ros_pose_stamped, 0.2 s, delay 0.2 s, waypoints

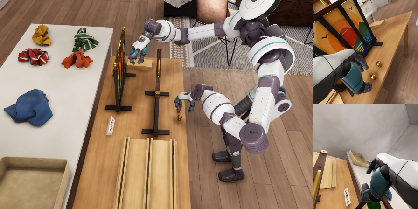R 798 -3 407, 28 31 -91, 61 67 42, 22, tips 24 29 134, 25 88 135, 9 54 93. L 490 105 123, 0 0 -100, -73 69 0, 50, tips 21 -23 153, 34 -94 155, 9 -93 154. Base. Camera 884 1495 1453, -11 -73 -67, -99 11 4
right_pose: {position: {x: 0.7983, y: -0.0031, z: 0.4070}, orientation: {x: 0.353, y: 0.911, z: 0.200, w: 0.076}}
right_gripper: {position: 0.0217}
right_thumb: {thumb_x: 0.0241, thumb_y: 0.0287, thumb_z: 0.1335}
right_index: {index_x: 0.0254, index_y: 0.0877, index_z: 0.1352}
right_middle: {middle_x: 0.0087, middle_y: 0.0539, middle_z: 0.0926}
left_pose: {position: {x: 0.4905, y: 0.1048, z: 0.1228}, orientation: {x: 0.396, y: -0.918, z: -0.001, w: 0.001}}
left_gripper: {position: 0.0497}
left_thumb: {thumb_x: 0.0212, thumb_y: -0.0233, thumb_z: 0.1531}
left_index: {index_x: 0.0336, index_y: -0.0935, index_z: 0.1545}
left_middle: {middle_x: 0.0093, middle_y: -0.0931, middle_z: 0.1544}
base: {forward: 0.0000, left: 0.0000, turn_left: 0.000}

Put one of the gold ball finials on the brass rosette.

right_pose: {position: {x: 0.7982, y: -0.0030, z: 0.4069}, orientation: {x: 0.353, y: 0.911, z: 0.200, w: 0.076}}
right_thumb: {thumb_x: 0.0242, thumb_y: 0.0285, thumb_z: 0.1335}
right_index: {index_x: 0.0255, index_y: 0.0877, index_z: 0.1352}
right_middle: {middle_x: 0.0087, middle_y: 0.0540, middle_z: 0.0922}
left_pose: {position: {x: 0.4835, y: 0.0900, z: 0.0751}, orientation: {x: 0.391, y: -0.921, z: 0.003, w: -0.003}}
left_gripper: {position: 0.0501}
left_thumb: {thumb_x: 0.0211, thumb_y: -0.0229, thumb_z: 0.1532}
left_index: {index_x: 0.0336, index_y: -0.0933, index_z: 0.1541}
left_middle: {middle_x: 0.0093, middle_y: -0.0938, middle_z: 0.1545}
base: {forward: 0.0000, left: -0.0001, turn_left: 0.000}
